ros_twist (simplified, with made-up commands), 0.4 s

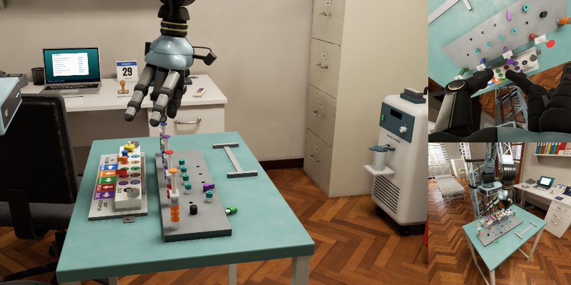R 555 -253 191, -12 2 -99, -58 -81 6, 24, tips 0 -25 175, 30 125 157, 0 22 178, -30 123 159. Camera 394 -1228 466, 25 91 -34, 96 -27 -1

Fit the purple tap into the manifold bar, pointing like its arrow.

twist: {linear: {x: 0.119, y: -0.158, z: -0.198}, angular: {x: 0.04, y: 0.10, z: 1.37}}
gripper: {position: 0.024}
thumb: {thumb_x: 0.000, thumb_y: 0.000, thumb_z: 0.000}
index: {index_x: 0.000, index_y: 0.000, index_z: 0.000}
middle: {middle_x: 0.000, middle_y: 0.000, middle_z: 0.000}
ring: {ring_x: 0.000, ring_y: 0.000, ring_z: 0.000}
